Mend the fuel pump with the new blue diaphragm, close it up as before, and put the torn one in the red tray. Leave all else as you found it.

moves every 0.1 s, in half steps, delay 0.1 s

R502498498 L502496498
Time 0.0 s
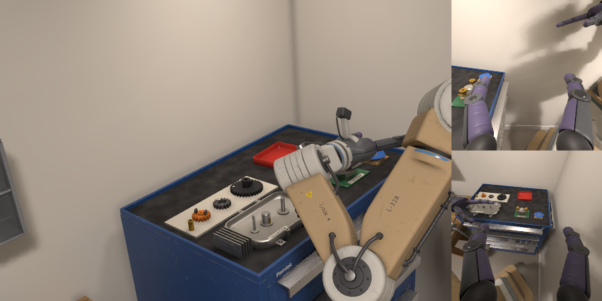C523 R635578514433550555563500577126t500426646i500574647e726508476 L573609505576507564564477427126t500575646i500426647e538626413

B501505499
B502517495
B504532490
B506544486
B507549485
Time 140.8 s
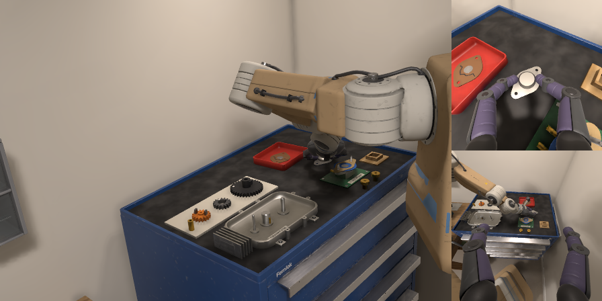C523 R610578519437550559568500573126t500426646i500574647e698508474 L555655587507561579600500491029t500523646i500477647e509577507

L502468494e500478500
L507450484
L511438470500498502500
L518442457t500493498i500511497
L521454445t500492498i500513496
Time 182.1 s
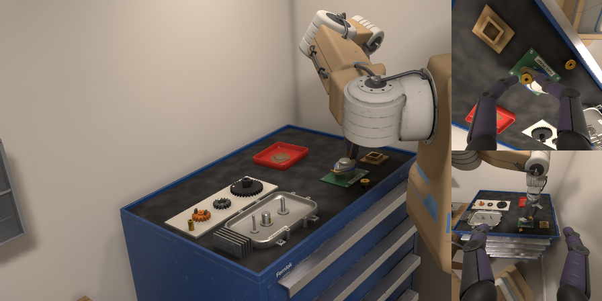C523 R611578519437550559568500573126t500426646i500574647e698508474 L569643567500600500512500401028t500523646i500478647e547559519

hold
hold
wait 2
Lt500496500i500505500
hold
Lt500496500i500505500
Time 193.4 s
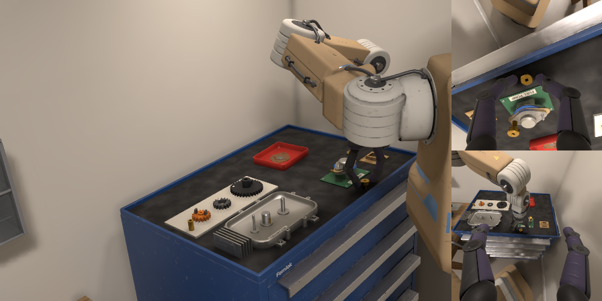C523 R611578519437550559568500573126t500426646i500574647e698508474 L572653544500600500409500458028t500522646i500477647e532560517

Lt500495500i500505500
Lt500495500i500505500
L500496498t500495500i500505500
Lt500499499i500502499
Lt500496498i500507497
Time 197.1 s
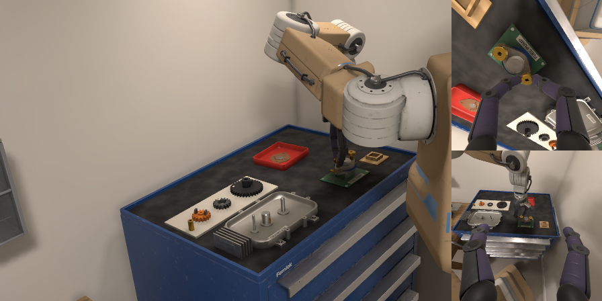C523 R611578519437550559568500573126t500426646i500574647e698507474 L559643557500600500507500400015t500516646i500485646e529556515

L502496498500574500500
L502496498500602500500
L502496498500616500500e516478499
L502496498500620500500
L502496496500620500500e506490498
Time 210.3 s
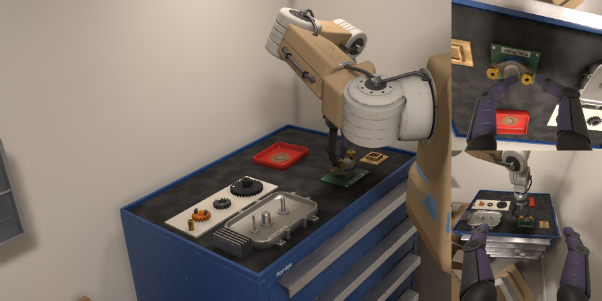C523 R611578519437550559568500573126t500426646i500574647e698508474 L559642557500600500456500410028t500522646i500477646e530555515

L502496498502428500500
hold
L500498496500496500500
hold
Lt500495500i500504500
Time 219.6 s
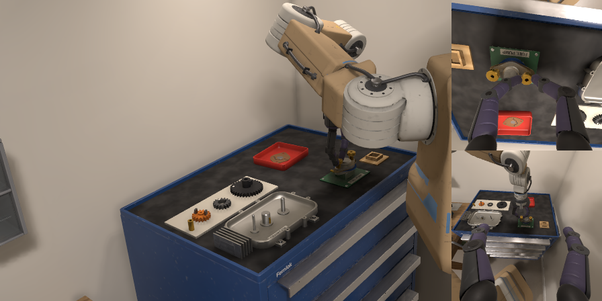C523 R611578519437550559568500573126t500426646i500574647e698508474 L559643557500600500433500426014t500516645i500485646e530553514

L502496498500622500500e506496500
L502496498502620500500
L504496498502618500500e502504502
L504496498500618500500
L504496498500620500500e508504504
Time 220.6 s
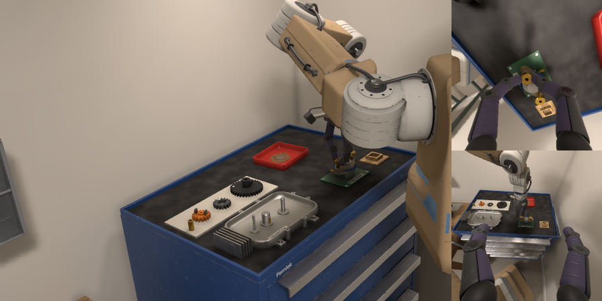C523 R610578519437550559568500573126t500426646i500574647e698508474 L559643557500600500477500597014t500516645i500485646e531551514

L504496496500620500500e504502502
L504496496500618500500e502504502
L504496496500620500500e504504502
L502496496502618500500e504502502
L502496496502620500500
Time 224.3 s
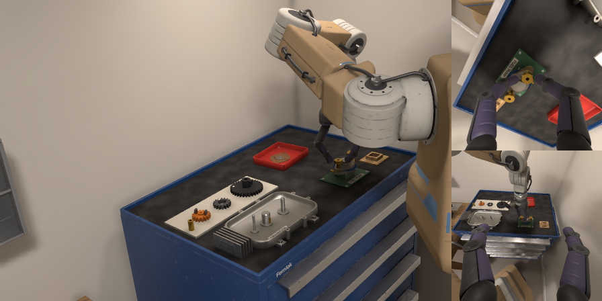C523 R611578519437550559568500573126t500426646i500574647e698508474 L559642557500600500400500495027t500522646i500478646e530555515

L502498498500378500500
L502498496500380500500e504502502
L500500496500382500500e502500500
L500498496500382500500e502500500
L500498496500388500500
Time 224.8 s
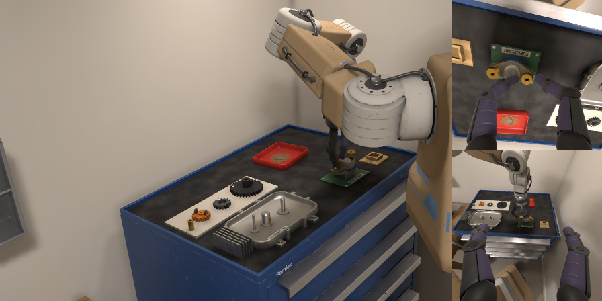C523 R611578519437550559568500573126t500426646i500574647e698508474 L559643557500600500457500410027t500522646i500478646e530555515

L502498498502430500500
L502498498502472500500
hold
hold
Lt500496500i500504500
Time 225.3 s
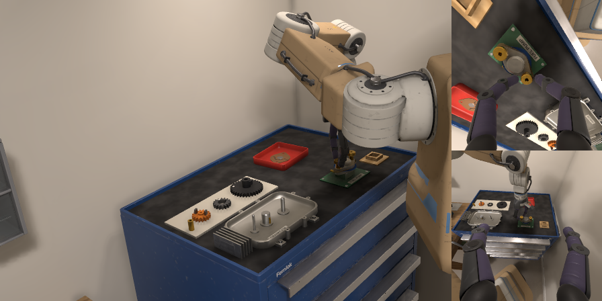C523 R611578519437550559568500573126t500426646i500574647e698508474 L559643557500600500509500400027t500522646i500478646e529556515

hold
Li500504500
Lt500496500i500504500
Li500504500
Lt500501500i500501500
Lt500490496i500517493
Lt500478489i500532482
L500498496500504500500t500470483i500542472
L500496496500520500500i500540474
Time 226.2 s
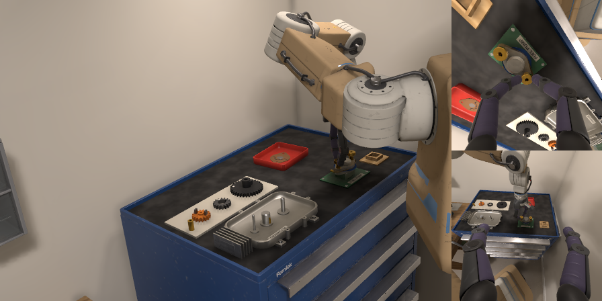C523 R611578519437550559568500573126t500426646i500574647e698508474 L559643557500600500509500400015t500516645i500485646e529556515

L500496496500540500500t500472484i500540474
L498496496500574500500t500472485e512484501
L498496498500602500500t500473485
L498496498500618500500
L498496498500618500500
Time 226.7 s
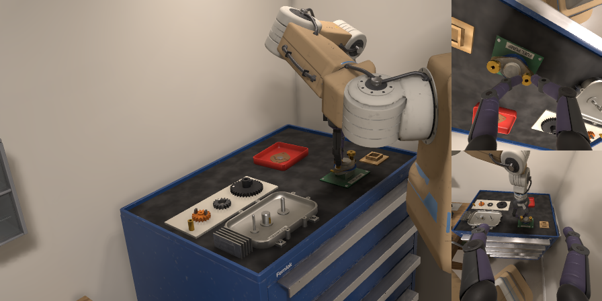C523 R611578519437550559568500573126t500426646i500574647e698507474 L559643556500600500459500409013t500515644i500485645e530554515

L500496500500620500500
L500496500502622500500e506496500
L500496500502622500500
L502496500500620500500e506502502
L502494500500620500500e508504504
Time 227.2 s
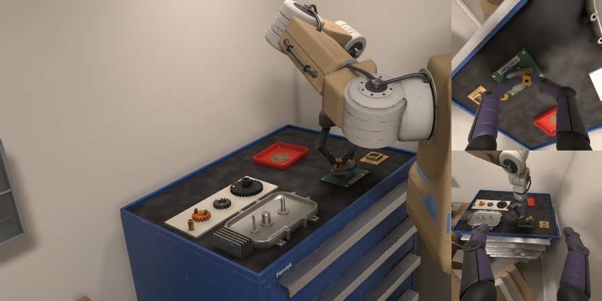C523 R611578519437550559568500573126t500426646i500574647e698508474 L559643556501600500400501492013t500515644i500485645e531551514

L504496500502620500500
L504496500502620500500e504502502
L506494500502622500500
L506496500500618500500e506504502
L506496498500620500500e504506502
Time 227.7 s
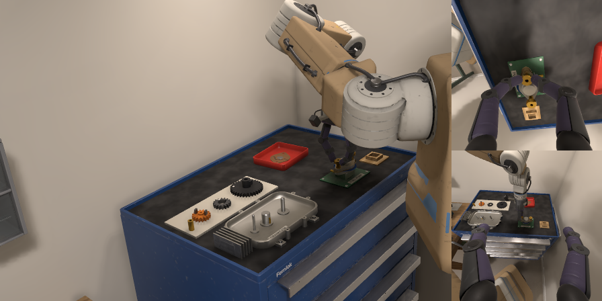C523 R610578519437550559568500573126t500426646i500574647e698508474 L558643556500600500447500585013t500515644i500485645e531551514

L506494498502620500500
L506494496502622500500e502502502
L506496496500620500500
L506496494500620498500e502504502
L506494494500622498500e502506502
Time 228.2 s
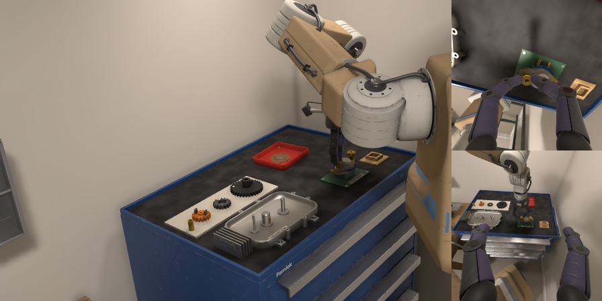C523 R610578519437550559568500573126t500426646i500574647e698507474 L558643557499600500549500587013t500515644i500485645e531551514

L506496494500622500500
L504496492500622500500e506500502
L504496492500622500500e502508504
L502496492500620500500e502508504
L502496494500612500500e508494500
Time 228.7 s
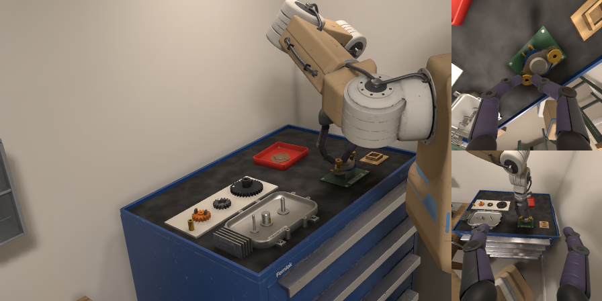C523 R611578519437550559568500573126t500426646i500574647e698508474 L559643557500600500600500496013t500515644i500485645e531551514

L502496496500572500500
L502496496500528500500
hold
L502496496500502500500
hold
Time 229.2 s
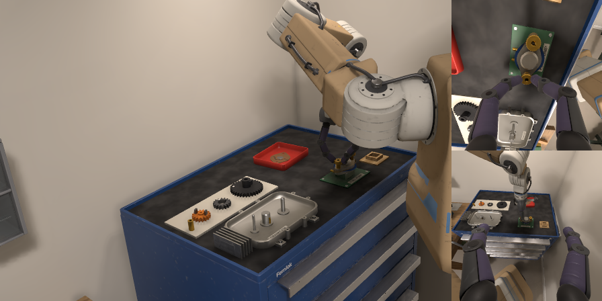C523 R611578519437550559568500573126t500426646i500574647e698508474 L559643557500600500584500446013t500515644i500485645e532550514

Lt500479490i500532482
Lt500493497i500512495
Lt500501500i500499500
Lt500503500i500497500
Lt500505500i500496500
Lt500517501i500484500
Li500484500
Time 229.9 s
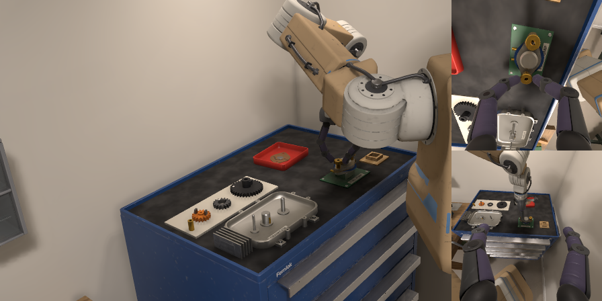C523 R611578519437550559568500573126t500426646i500574647e698508474 L559643557500600500584500446022t500520644i500481646e532550514

Lt500511501i500488500
hold
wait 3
L500494496
L500482496
L500470496502498500500
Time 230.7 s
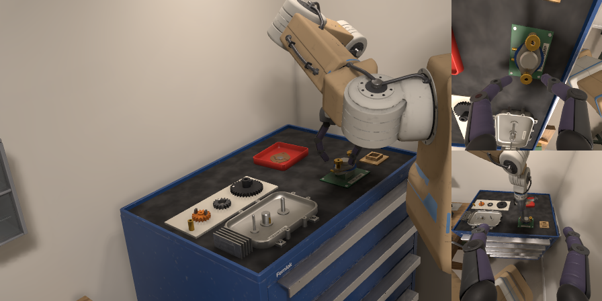C523 R611578519437550559568500573126t500426646i500574647e698508474 L559643557500600500584500446050t500533646i500467646e532550514

L500458490510490498500
L501448482520482497500
L497436470534468492500
L496432458547458486500
L496436450549456482500
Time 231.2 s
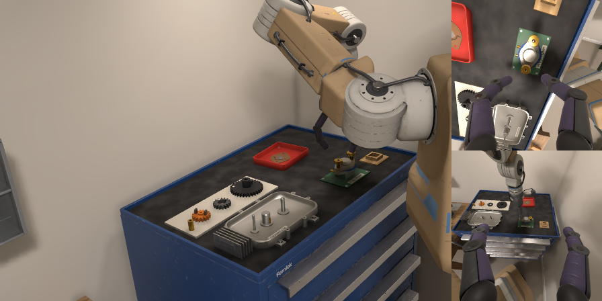C523 R611578519437550559568500573126t500426646i500574647e698508474 L559632554502599515590505458050t500533646i500467646e522543507

L496446448545460482500
L500462460531472485500
L503476472519484489500
L503488486508492494500
hold
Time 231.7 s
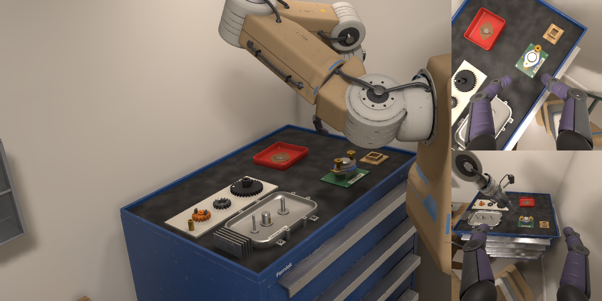C523 R611578519437550559568500573126t500426646i500574647e699508474 L558619544506587549599500488050t500533646i500467646e507540494

hold
hold
hold
hold
hold
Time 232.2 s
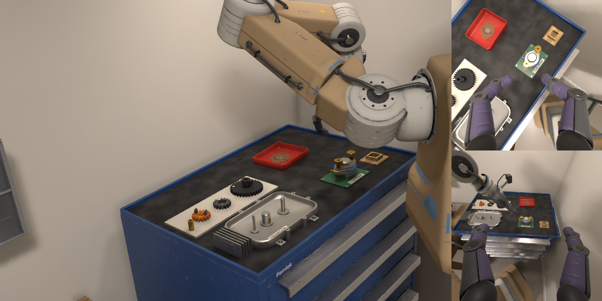C523 R610578519437550559568500573126t500426646i500574647e698508474 L557619544506587550599500489050t500533646i500467646e507540494

hold
hold
hold
hold
hold
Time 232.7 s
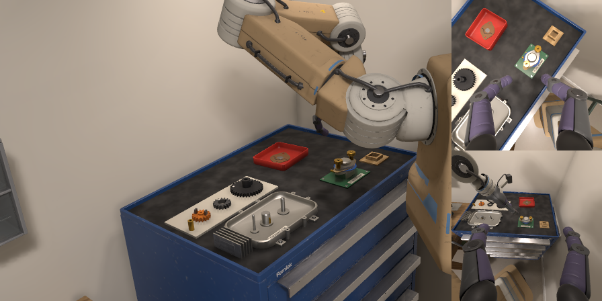C523 R611578519437550559568500573126t500426646i500574647e698508474 L557619544506587550599500489050t500533646i500467646e507540494

done
